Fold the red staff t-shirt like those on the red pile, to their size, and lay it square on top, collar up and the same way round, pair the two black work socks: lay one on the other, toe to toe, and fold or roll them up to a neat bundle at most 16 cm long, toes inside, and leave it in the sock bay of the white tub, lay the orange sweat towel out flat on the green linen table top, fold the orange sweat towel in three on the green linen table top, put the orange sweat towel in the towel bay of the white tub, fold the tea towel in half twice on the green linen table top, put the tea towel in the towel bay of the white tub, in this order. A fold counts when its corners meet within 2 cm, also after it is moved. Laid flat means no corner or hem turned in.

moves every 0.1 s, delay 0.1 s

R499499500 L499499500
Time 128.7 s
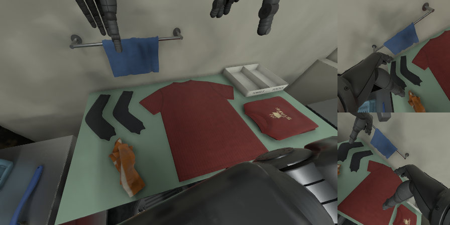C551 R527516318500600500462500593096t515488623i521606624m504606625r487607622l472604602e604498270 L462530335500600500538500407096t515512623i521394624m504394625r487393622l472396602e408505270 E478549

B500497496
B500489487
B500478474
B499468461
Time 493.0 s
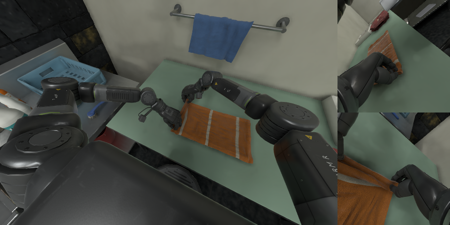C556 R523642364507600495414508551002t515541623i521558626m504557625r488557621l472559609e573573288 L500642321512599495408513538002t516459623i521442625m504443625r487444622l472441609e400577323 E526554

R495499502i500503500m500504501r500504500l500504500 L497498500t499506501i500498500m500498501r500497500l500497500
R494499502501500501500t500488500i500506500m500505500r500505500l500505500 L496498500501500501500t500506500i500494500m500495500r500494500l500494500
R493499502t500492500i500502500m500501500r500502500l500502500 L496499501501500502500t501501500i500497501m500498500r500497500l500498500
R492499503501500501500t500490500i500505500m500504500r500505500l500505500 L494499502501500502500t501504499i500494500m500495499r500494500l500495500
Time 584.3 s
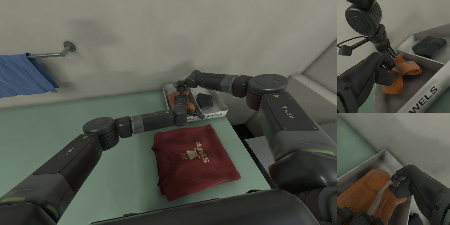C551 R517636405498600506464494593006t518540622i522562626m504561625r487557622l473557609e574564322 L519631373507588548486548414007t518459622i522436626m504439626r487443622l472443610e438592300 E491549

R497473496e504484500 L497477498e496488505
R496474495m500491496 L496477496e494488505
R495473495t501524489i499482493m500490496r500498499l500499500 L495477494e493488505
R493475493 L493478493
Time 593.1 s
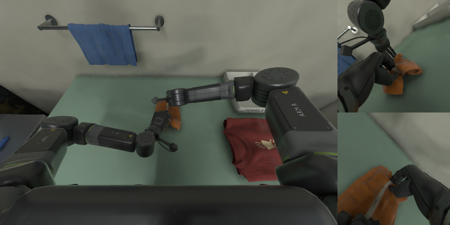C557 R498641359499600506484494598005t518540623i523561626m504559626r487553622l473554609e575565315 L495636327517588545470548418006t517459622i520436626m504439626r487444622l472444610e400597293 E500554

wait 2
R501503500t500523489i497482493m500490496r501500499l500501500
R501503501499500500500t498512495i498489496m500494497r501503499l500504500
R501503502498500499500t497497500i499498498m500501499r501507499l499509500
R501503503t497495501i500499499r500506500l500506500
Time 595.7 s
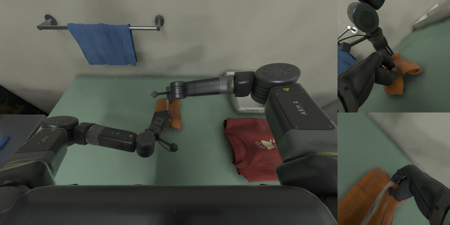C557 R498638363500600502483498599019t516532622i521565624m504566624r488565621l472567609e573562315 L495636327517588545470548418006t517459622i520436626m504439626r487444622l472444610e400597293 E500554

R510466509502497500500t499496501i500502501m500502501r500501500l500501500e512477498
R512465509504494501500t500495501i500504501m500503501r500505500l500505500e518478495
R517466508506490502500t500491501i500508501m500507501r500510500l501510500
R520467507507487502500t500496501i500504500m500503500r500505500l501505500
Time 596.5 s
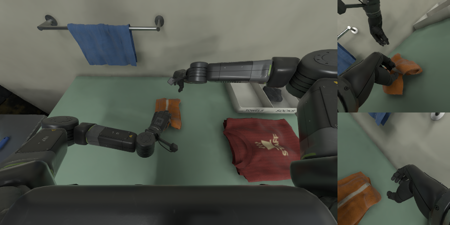C557 R510615370495599514463485592037t515521624i521573626m504573625r487573622l472576610e590550310 L495637327517588545470548418006t517459622i520436626m504439626r487444622l472444610e400597293 E500554

R506493500
R502497499501499500500
R500499499
hold
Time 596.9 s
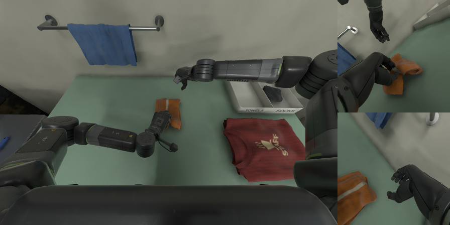C557 R512613371493598516459483590038t515520624i521573626m504573625r487574622l472576610e594548307 L495637327517588545470548418006t517459622i520436626m504439626r487444622l472444610e400597293 E500554

hold
hold
hold
R501500499
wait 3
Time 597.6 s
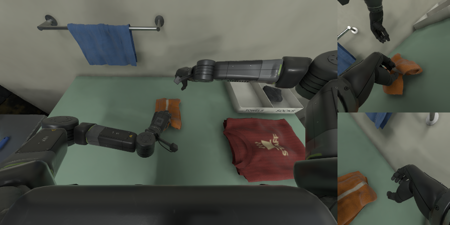C557 R512613370493598516459482590038t515520624i521573626m504573625r487574622l472576610e594549307 L495636327517588545470548418006t517459622i520436626m504439626r487444622l472444610e400597293 E500554

L500499498499500500500
L500499497497500501500
L500498494494499502500
L501498492491499503500i500521493
L501499490489498504500
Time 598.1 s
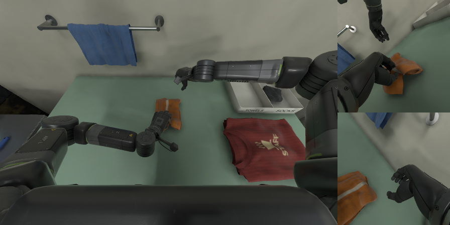C557 R512613370493598516459482590038t515520624i521573626m504573625r487574622l472576610e594549307 L495637326516589542470545416006t517459622i520436626m504439626r487444622l472444610e401597294 E500554

L501500489488498505500t501477489
L501501488487498505500t501476489r501502499e510496510
L501501488488498504500
L501503488489498504500m501509496l500501500
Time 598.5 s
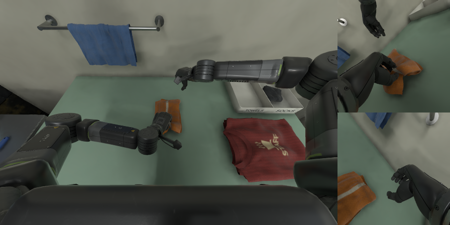C557 R512613370493598516459482590038t515520624i521573626m504573625r487574622l472576610e594549307 L495637321510596528470529409007t518460623i522437626m504440626r487444622l472444610e404596296 E500554

L501505487490498504500t501475488m501509496
L501506487491498503500r500502500
R500499499 L500506488492499503500t501474488i498519493m500509496
L500505491494499502500
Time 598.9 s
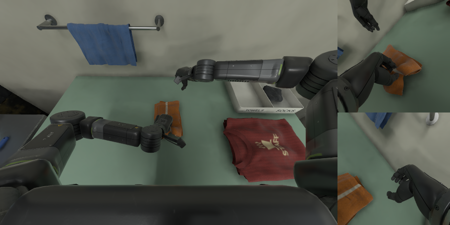C557 R512613370493598516459482590038t515520624i521573626m504573625r487574622l472576610e594548307 L495639316504599514471515405007t518461623i522438626m505440625r488445622l472445610e407596298 E500554

L500503494496499501500
Li498519493
L499501498498500500500
Lr500502499
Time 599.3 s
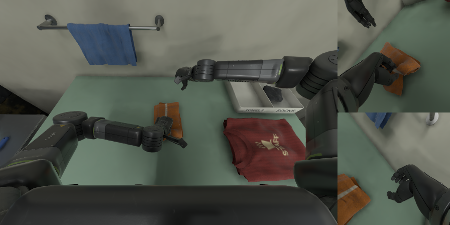C557 R513613370493598516459482590038t515520624i521573626m504573625r487574622l472576610e594549307 L495640314503600509472509404007t517461623i522438626m504441625r488445622l472445610e408597298 E500554

hold
hold
hold
L500504499t501476489i499518493r500501500
L500507499t500487495i500511496m500504498r500497500l500497500
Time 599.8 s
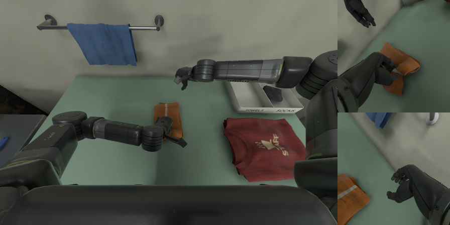C557 R513613370493598516459482590038t515520624i521573626m504573625r487574622l472576610e594549307 L495640314503600508472508404007t517461623i521438626m504441625r487446622l472445610e408597298 E500554

L499506498t498501500i500504499m500499500r500494500l500494500
L499505497499500501500t498505501i500501500m500498501r500493499l500493500
L499504497498500501500t498507500i500499499m500496500r500492499l500494500
L499503497t498504500i500500499r500496500
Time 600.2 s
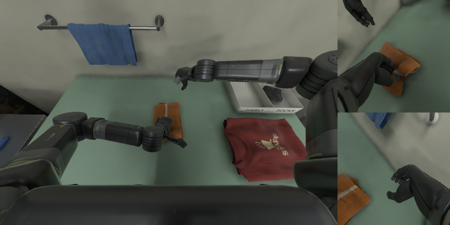C557 R513613371493598516459482590038t515520624i521573626m504573625r487574622l472576610e594549307 L495641314502600507472508404013t516467625i521438626m504440625r487440621l472438610e408598298 E500554

L498503497t498505499i500497499m500494500r500496500l500495500
L498502496499500501500t499504500i500497500m501494501
L498502496t499505500i500496500m501493501r500496500l500495500
L499502496499500501500t500504500i500495500m500492501r500496500l500496500
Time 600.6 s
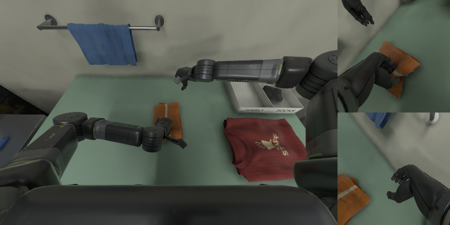C557 R513613371493598516459482590038t515520624i521573626m504573625r487574622l472576610e594549307 L495642312502600506472506404024t515473624i521434625m504435624r487435621l472433610e408598298 E500554

L499502496499500500500t500502500i500496500m500492501r500496500l500496500
L499502497498500500500t501502500i500495500m500492501r500496500l500496500
L498502497i500495500m500493501e499498501
Re500497500 L498502497t500503500i500494500m500492501r500496500l500496500
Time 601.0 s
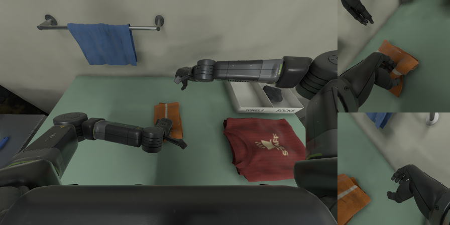C557 R513613371493598516459482590038t515520624i521573626m504573625r487574622l472576610e594549307 L495642312502600505472505404032t515476624i521429625m504429625r487430621l472428610e408598298 E500554

L499502497t500503500
L499501497t500504500i500494500m500492501r500496500l500496500
L499501497r500496500
L499501497499500501500t500504500i500495501m499493501r500496500l500497500
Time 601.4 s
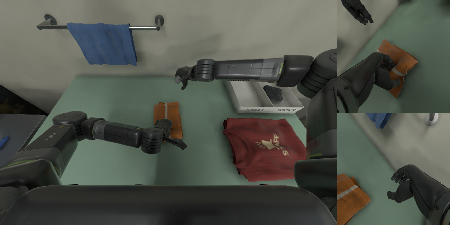C557 R513613370493598516459482590038t515520624i521573626m504573625r487574622l472576610e594547307 L494641310502600504472505404042t515480624i521423625m504423625r487425621l472423610e408597298 E500554

L499502498i500497501r500498500
L499501498
Lt500498500r500502500l500501500
Lt501493499i500502500m500501500r500503500l500502500
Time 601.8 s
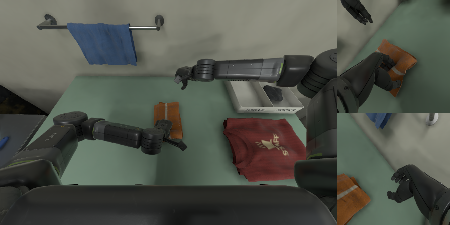C557 R513613370493598516459482590038t515520624i521573626m504573625r487574622l472576610e594547307 L494641309501600504472504404048t515483624i521420625m504419625r487422621l472421610e408598298 E500554

L499497500t501488499i500506500m500503500
Rm500499500l500499500 L498493500t501485497i500509499m500505499
R502499498499499500500 L498491500499502500500r500502500l501502500
R505499495499497500500t500501500i500498500r500499500 L496490500500504500500t499510501i501502500m500503500r500500501l501500500
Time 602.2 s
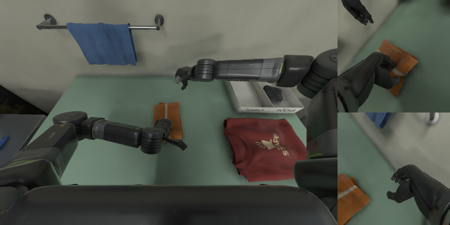C557 R512613370493598516459483590038t515520624i521573626m504573625r487574622l472576610e594547307 L494640309501600503472503404029t516469622i521426625m504423624r487425621l472423610e408597298 E500554

R510500491499494499500i500499500m500499500 L494486502500507500500t499514503m500501501r500499500
R513502487499492499500t500502500i500498500m500498500r500498500l500498500 L491482503499510500500t499510502i500500501m500502501r500501500l500500499
R516503484498490499500t500505499i500497499 L489479505499513500500l500501500e477473501
R517503483497489499500t500502500i500498500m500498500r500498500 L489479505499514501500t500498500i500502500m500502500r500503500
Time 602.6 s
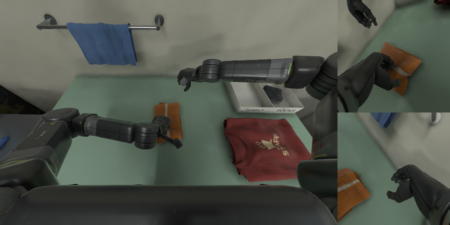C557 R516613367493599514452484586035t515522624i521571626m504571625r488572621l472574610e598547304 L491635310501600502462502408038t515480624i521427626m504426625r487426622l473424609e404593299 E500554

R517503483497488498500t500503500i500498500m500499500l500499500 L488482506499515501500t500497500l500502500
R515504482497488498500t500506499i500496499m500498499r500498500l500498500 L489487505498515500500t501491499i500505499m500502500r500503500l500503500
R512505482497488498500t500501500i500499500m500499500 L489491506499515500500t501500500i500501500m500501500
R510504482497488498500t500504500i500497500m500498500r500498500l501498500e508490492 L489496506499515501500t500494499i500504500m500502500r500503500l500503500
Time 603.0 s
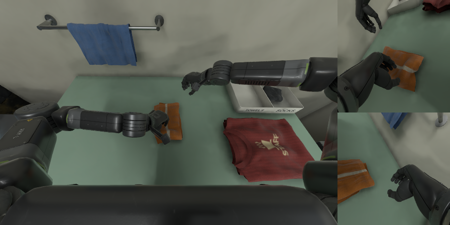C557 R523616360493599509439489578026t515527624i521567625m504569625r488570621l472572610e604544300 L487629313500600500444500417030t515474624i521430625m504428625r487429621l473426609e395583298 E500554

R507505481497488498500t500498501i500501501e506491494 L489499506499515501500t499501500i500501500m500502500l500502500
R505505481498489499500t500503500i500499500r500498500l500498500e504492495 L489499506499514501500t500498500m500501500r500502500l500503500e489490493
R502506481498489498500t500499500m500498500e503495496 L490499506499514501500t501490498i500506499m500503499e487484494
R500505481498488497500t500501500i500498500m500498500r500498500l500498500 L490499506499515502500t500499501i500503500m500505500r500502500l500503500
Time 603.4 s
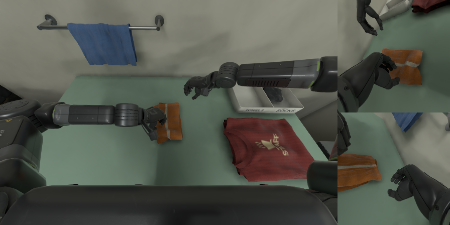C557 R526618353494600505427492568024t515528624i521567625m504568625r488568621l472570610e607541297 L483628315499600499429498429027t515473624i521432625m504430625r487432621l473430609e388577295 E500554

R498504481498488497500t500502500m501500500r500498500l500498500 L490499506499515502500t500498500m500502500r500502500
R499507479498488497500t500508498i500496499m500499499r500497500l500497500 L490501505499515502500t500492498i500505499m500503500r500503500l500503500
R498507479499488498500t500501500i500499500m500499500 L490500506500515501500t500501500i500501500m500503500
R498507479499488498500t500506499i500496499m500498500r500498500l500497500 L491500505499515501500t500498500i500501500m500501500r500503500l500502500
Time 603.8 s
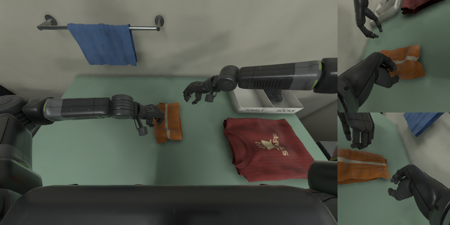C557 R525620347497600502418497557020t515531624i521565625m504566625r488566621l472568610e608541296 L480629318496600498418496443018t516467623i521436625m504433625r487434621l473432609e384571293 E500554

R497507480499488498500t500498501i501500501m500500501 L491500506499515501500t499505502i500499501m500501500
R496508480498489497500m500498500r500498500l500498500 L492500506499515501500t500500501r500503500l500502500
R495508479498488497500t500505499i500497500r500498500 L491501506500515502500t501490497i500506498m500504499l500502500
R494508479499488497500t500500501i500497500m500498500l500498500e496501504 L491502506500515502500t500498500i500503500m500504500r500502500l500503500
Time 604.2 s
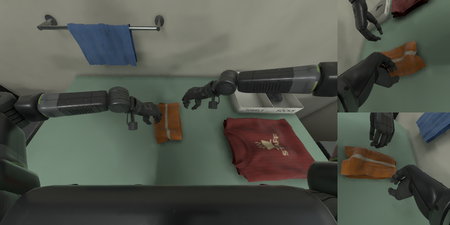C557 R524624339501600500409501542017t515532624i521563626m504565625r488563621l472565610e608542296 L476629321494600498407494463016t515468624i521437625m504435625r487438621l472435609e382567292 E500554

R493508478499488497500t500499500m499500500r500498500 L492502506499515502500t500502501i500500501m500501501
R492509479499489497500t500506498i500495498m500498499r500497500l500497500 L493502506499514501500t500498500i500501500m500499500r500502500l500503500
R491509479498489498500t500501500i500498500m500498500r500498500 L493502505499514501500t500501501i500501500m500501500
R491508481499490498500t500501501m500496501r500498500 L493502505500513501500t500498500i500502500r500502500
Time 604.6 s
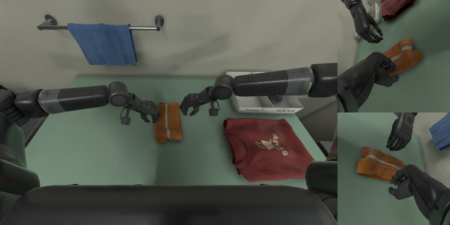C557 R522628331505600499404505527009t515536623i521558624m504563625r488560621l472562610e607543297 L473631323492600499402492482010t516464624i521440625m504438625r487440621l472438609e382566293 E500554

R492505486499493499500 L496501504500510501500t500492497i500505498m500503499
R495503490500495499500t500504499i500497499m500499499 L497500502500506501500t499500500i500501500m500503500
R497501495t499500500i500499500m500498500 L499500500t500496499i500502500m500501500
Rt500499500m500499500 Lt501491497i499504499m500502499
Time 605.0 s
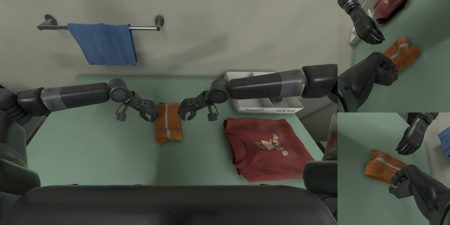C557 R519630326507600499402507518006t515537624i521557625m504560625r488559621l472561610e605545299 L471631325490600499401490493004t515461623i521443624m504441625r487441621l472439609e383566294 E500554

R500499499i500502500 Lt500502500i500499500m500500501
Ri500501500 Lt499507502i500497501m500500501
hold
hold
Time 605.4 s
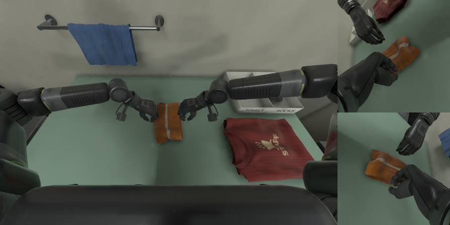C557 R519630326507600499402507518008t515535624i521559625m504559625r488559621l472561610e604545299 L471631325490600499401490493006t515462623i521442625m504441625r487441621l472439609e383566294 E500554

hold
L499499498
hold
hold
hold
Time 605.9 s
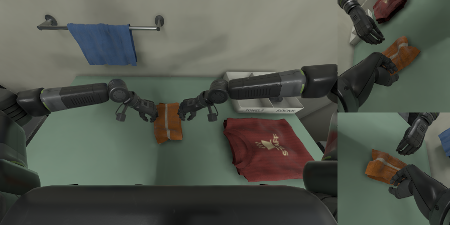C557 R519630326507600499402507518009t515535624i521559625m504559625r488559621l472561610e604545299 L471631325490600499401490493008t514464624i521442625m504441625r487441621l472439609e383566293 E500554

R499499498500500501500t500499500m500501500r500501500l500501500 L501499500500500499500t501501500i500499500r500499500l500499500
R498500498500500502500t500497500i500503500m500503500r500503500l500503500 L502500501500501498500t501503500i500497500m500497500r500497500l500497500
R497501496500499505500 L504501503500501495500t500503500
R495502495501499507500r500503500 L505501504500500492500t500503500r500497500l500498500
R494503494502499509500t500497500i500503500m500503500r500504500l500503500 L505502506501499490500t500504500i500497500m500497500r500497500l500497500
